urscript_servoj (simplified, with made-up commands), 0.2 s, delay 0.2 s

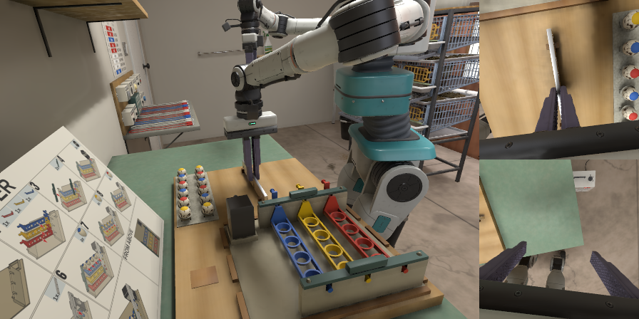R joints 95 28 -78 101 -83 103 -106, 430 -95 247, 0 0 -100, 0 -100 0, 128. L joints 87 64 -104 113 -98 75 -20, 404 303 54, 0 0 -100, 94 35 0, 7. Torso joints 383. Base. Camera 323 987 396, 15 -91 -39, -99 -13 -7
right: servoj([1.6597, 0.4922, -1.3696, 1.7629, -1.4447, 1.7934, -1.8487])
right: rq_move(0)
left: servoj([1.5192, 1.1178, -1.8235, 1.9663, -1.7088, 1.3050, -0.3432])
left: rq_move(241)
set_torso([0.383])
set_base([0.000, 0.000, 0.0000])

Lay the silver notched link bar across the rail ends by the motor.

right: servoj([1.6550, 0.4929, -1.3729, 1.7659, -1.4495, 1.7888, -1.8479])
left: servoj([1.6396, 1.2103, -1.7676, 2.0302, -1.6071, 1.4399, -0.5119])
left: rq_move(254)
set_torso([0.386])
set_base([0.000, 0.000, -0.0001])
